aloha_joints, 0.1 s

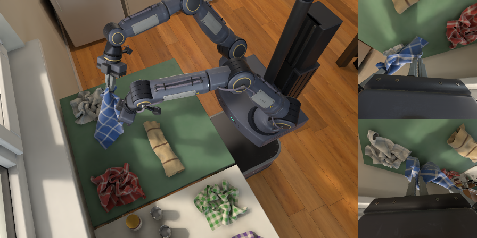R joints -3 35 1 59 -5 62 -32, 660 -199 1014, 41 27 -87, -54 84 0, 8. L joints -41 55 -40 46 25 64 -26, 664 -40 1013, 39 -30 -87, 60 80 0, 3. Torso joints 406. Base. Camera 651 490 1867, -19 -44 -88, -90 44 -3
[-0.710, 0.957, -0.694, 0.808, 0.431, 1.122, -0.459, 0.02, -0.056, 0.611, 0.017, 1.021, -0.092, 1.085, -0.559, 0.07, 0.406, 0.000, 0.000, 0.000]

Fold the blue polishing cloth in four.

[-0.770, 0.939, -0.708, 0.786, 0.409, 1.171, -0.396, 0.04, -0.030, 0.543, 0.022, 1.024, -0.081, 1.151, -0.590, 0.05, 0.405, 0.000, 0.000, 0.000]
